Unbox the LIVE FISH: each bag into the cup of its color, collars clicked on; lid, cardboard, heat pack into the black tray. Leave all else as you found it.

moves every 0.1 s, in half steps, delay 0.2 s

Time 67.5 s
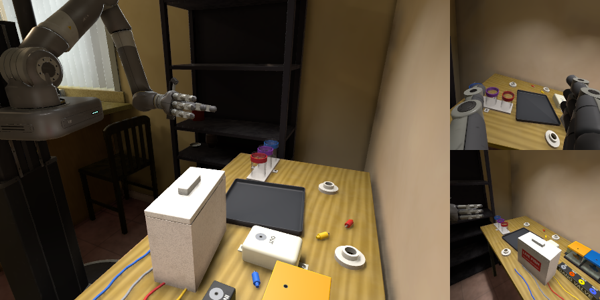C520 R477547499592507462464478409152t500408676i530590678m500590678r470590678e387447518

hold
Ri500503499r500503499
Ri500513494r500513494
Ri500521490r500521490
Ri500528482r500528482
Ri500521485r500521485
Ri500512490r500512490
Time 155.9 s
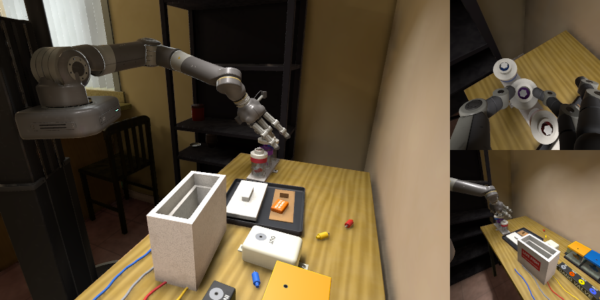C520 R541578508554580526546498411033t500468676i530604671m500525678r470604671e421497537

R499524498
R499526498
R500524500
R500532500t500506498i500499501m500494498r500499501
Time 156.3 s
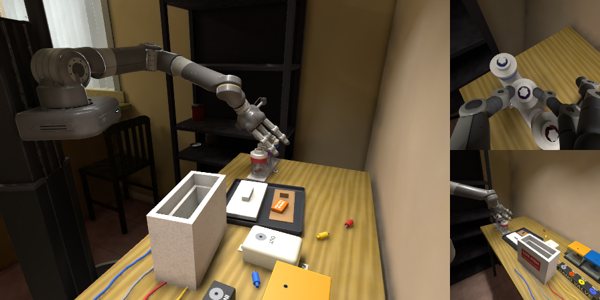C520 R541584508554580526546498411034t500468676i530604671m500525678r470604671e421501537

R498532501t500507498i500497502m500491498r500497502
Rt500508498i500494503m500490498r500494503
Rt500509498i500493504m500489498r500493504
R498528501t500510498i500494503m500488498r500494503
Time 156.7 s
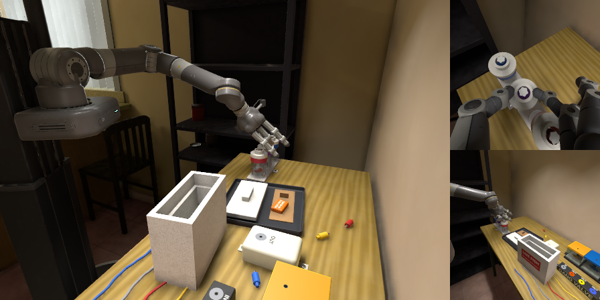C520 R541585508556579526546498411034t500467676i530604672m500525677r470604672e421503537

R498526501
R498514501t500506499i500505497m500494499r500505497
R498498501t500497500i500517490m500506501r500519489
R498476501t500491500i500526483m500515501r500520488
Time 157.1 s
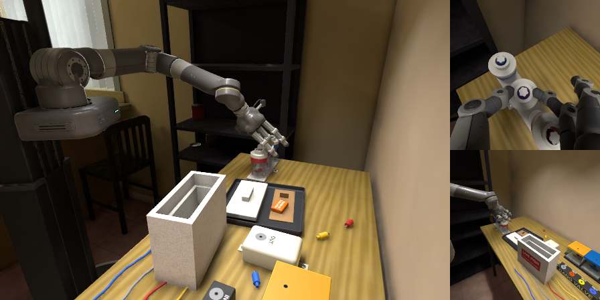C520 R541585508556579526546497411034t500467676i530597675m500525676r470597675e421503537

R497450499t500489500i500520487m500517501r500517489
R487424494i500513490r500513489
R472416490t500495500i500506495m500505500
R456426483t500498500i500502498m500501500r500506495
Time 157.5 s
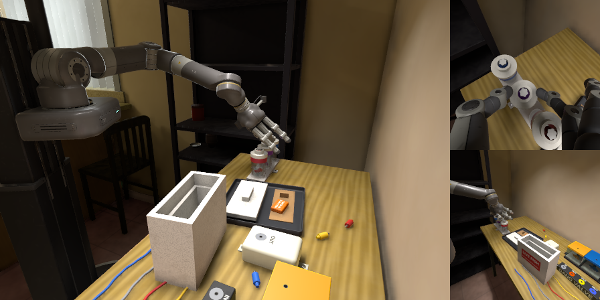C520 R541580508554580526546498411050t500462676i530619662m500536678r470615664e421498537

R446442480i500503497e461462509
R452458481i500501499
R462472486i500501499
R480488491
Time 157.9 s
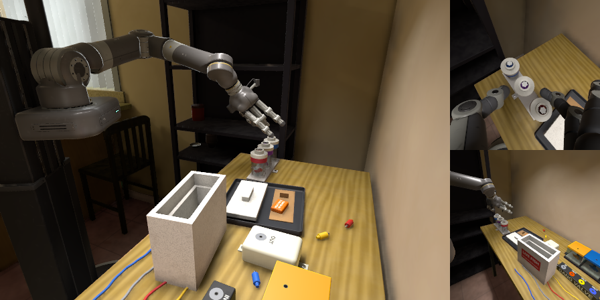C520 R532564504554580526546498411060t500457676i530624658m500541678r470625657e413487538

hold
hold
hold
hold
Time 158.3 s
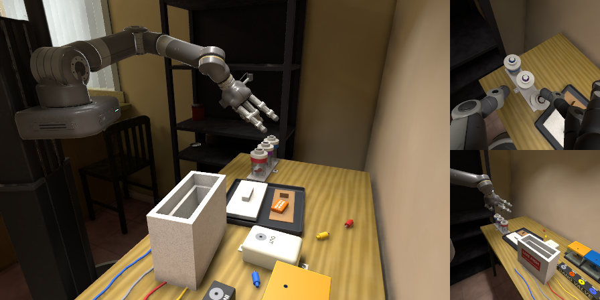C520 R527560502554580526546498411060t500457676i530625657m500541678r470625657e410484539

hold
hold
hold
hold
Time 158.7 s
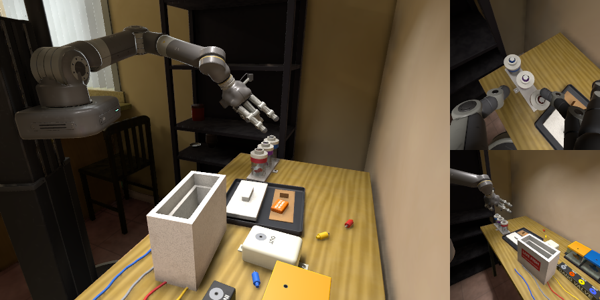C520 R527560503554580526546498411060t500457676i530625657m500541678r470625657e410484539

hold
hold
hold
hold
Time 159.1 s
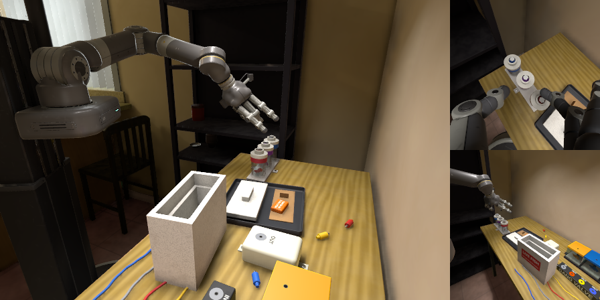C520 R527560503554580526546498411060t500457676i530625657m500541678r470625657e410484539

done
